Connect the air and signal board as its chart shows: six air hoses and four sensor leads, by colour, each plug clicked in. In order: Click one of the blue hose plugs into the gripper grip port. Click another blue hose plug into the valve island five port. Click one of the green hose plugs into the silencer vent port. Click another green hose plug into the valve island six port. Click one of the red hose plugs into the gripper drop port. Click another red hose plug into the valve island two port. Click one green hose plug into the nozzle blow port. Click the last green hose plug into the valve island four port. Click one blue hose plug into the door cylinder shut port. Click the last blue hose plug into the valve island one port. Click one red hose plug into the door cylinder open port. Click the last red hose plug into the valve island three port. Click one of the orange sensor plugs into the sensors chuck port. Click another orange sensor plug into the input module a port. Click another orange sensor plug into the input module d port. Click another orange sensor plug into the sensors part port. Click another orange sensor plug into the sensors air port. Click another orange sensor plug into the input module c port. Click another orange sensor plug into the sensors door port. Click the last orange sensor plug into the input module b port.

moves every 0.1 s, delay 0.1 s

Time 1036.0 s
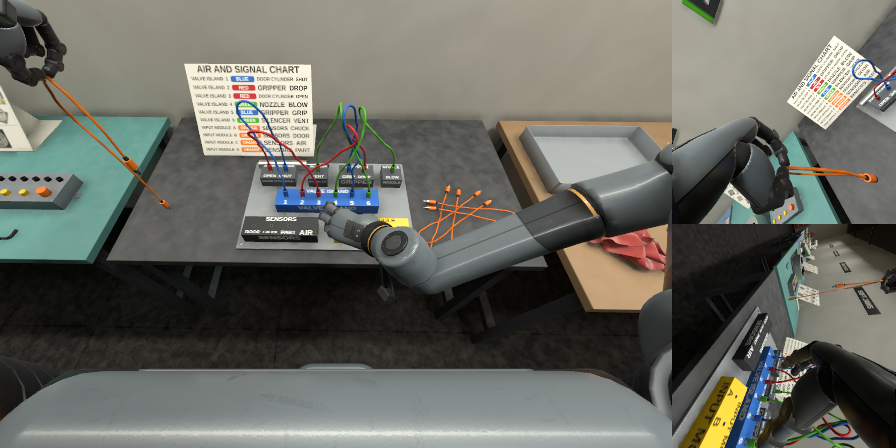C557 R507631334517573566405495530086t517496624i528597626m506598625r483598621e600551299 L387556355466594499505501400000t518462608i524448609m506455563r486457556e375523247 E500557

R497501500t500508499i499491499m500489500r501488500 L519498485500498500500
R479505497500497500500t500508499i499491499m500488499r501488500 L527498482500497500500
R460510493500494500500t500511500i499490500m500488500r501488500 L535498479500495500500
R453512492500494499500t500512500i499488500m500488500r501488500e460518524 L539498480499495499500
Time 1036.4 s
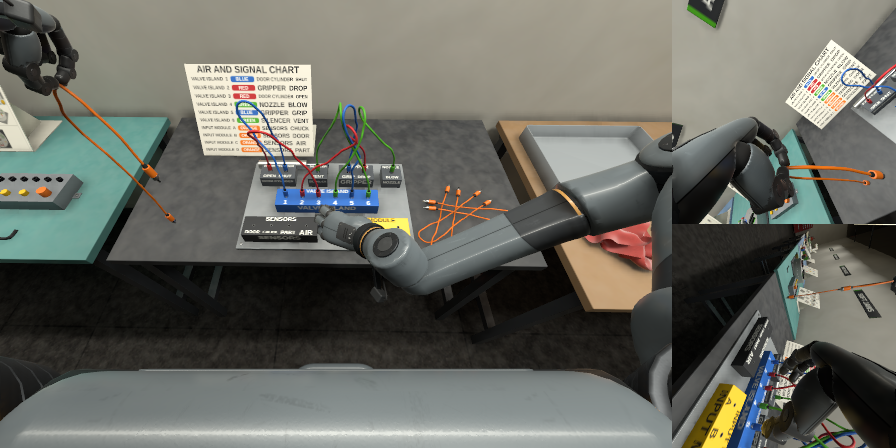C557 R501633334514573566404495527061t517507623i527585625m506585624r484583621e597553302 L397555348466594498510501400000t518462608i524448609m506455563r486457556e375523244 E500557

R454513491501495499500t500511500i499488500m500488500r501488500e458518521 L540498483499495499500
R456513490501496500500t500510500i499488500m500488500r501490500e460521515 L540498485499495500500
R458514488t500509500i499495500m500495500r500495500e460522511 L541498485499495500500
R464513488t499508500i500495500m500496500r500497500e465520507 L539498488500496500500
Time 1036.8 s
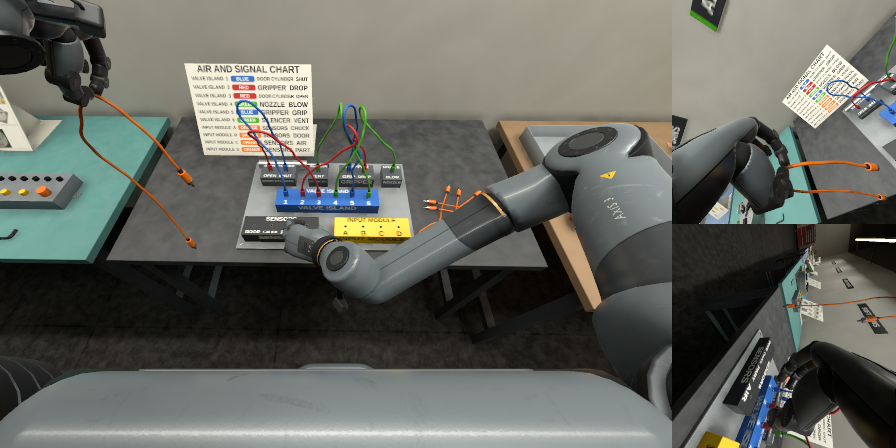C557 R481639330511573568402496520034t517520624i526571625m506570625r485569621e580562310 L415555340466594495517501402000t518462608i524448609m506455563r486457556e375522249 E500557

R469511489t500507498i500494498m500497499e470518503 L535498492500496500500
R469511489t500501500i500497500m500498500e470517501 L534499494499496499500e505506537
R464513488t501506498i500496499m500498499e465519499 L538500495499496499500e508511546
R464514489t501517496i499491498m500496499e465519497 L539503497499496499500e513508548
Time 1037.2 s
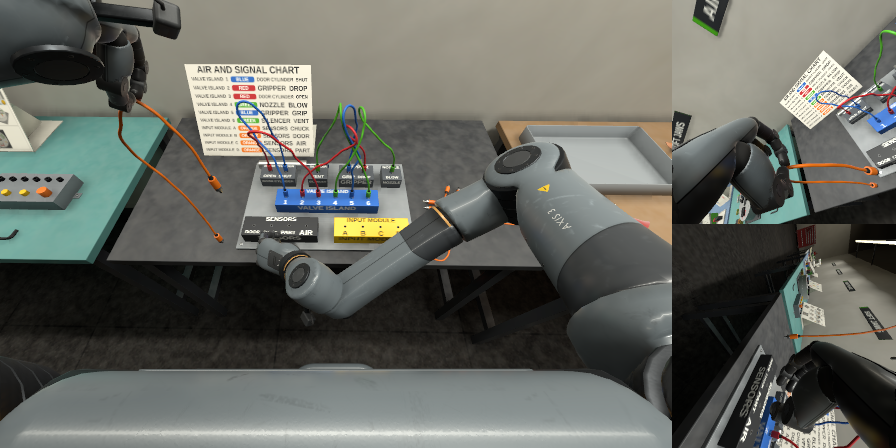C557 R466644325511573568402495520024t517527623i525566624m506567624r486568621e564570313 L430554336467594493524501403000t518462608i524448609m506455563r486457556e377522262 E500557

R470510490t500499500i500501500m500500501e471514496 L536504498500496500500
R480507492t499495502m500501501 L532507497500496500500
R491503496 L529510496500497500500e515497526
L525511497500498500500e516492520
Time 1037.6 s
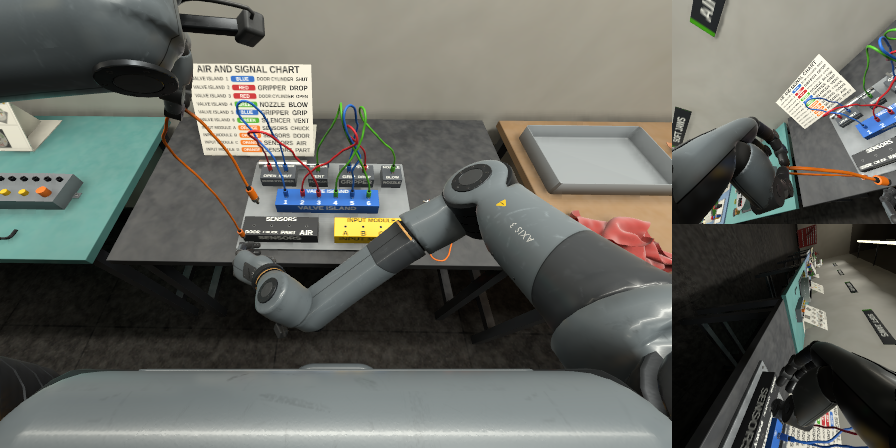C557 R454649321511573568402496520021t517529623i525566624m506567625r486568621e552577311 L445557334468594491529501404000t518462608i524448609m506455563r486457556e383525281 E500557

L522511499500498500500e515491517
L519511501e514492514
L514511504499499499500e512492510
L509511507499499499500e509492506
